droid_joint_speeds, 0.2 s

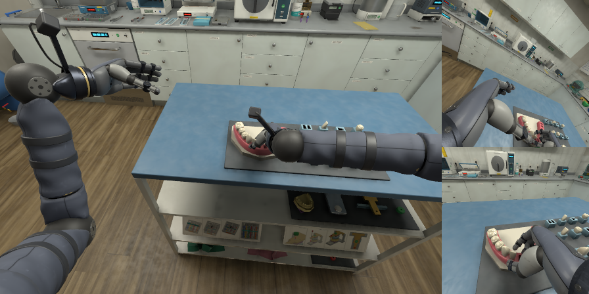R joints 87 35 -103 109 29 -66 134, 602 -57 68, 31 47 -83, 87 -49 5, 13, tips 15 27 124, 15 66 125, 7 44 70, -10 41 62, -22 41 56. L joints 36 22 11 116 58 -86 66, 567 211 290, 26 -90 -35, -96 -29 5, 96, tips 15 12 123, 21 -106 124, 4 -106 125, -13 -107 122, -28 -104 102. Torso joints 691. Camera 130 8 524, 69 7 -72, 10 -100 0

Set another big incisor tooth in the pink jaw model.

[0.00, 0.00, 0.00, 0.00, 0.01, 0.00, -0.01, 0.86, 0.000, 0.000, 0.000, 0.000, 0.000, 0.000, 0.000, -0.002, 0.005, 0.000, 0.000, 0.007, -0.001, 0.000, 0.007, 0.00, 0.00, 0.00, 0.00, 0.00, 0.00, 0.00, 0.00, 0.000, 0.000, 0.000, 0.000, 0.000, 0.000, 0.000, 0.000, 0.000, 0.000, 0.000, 0.000, 0.000, 0.000, 0.000, 0.000]
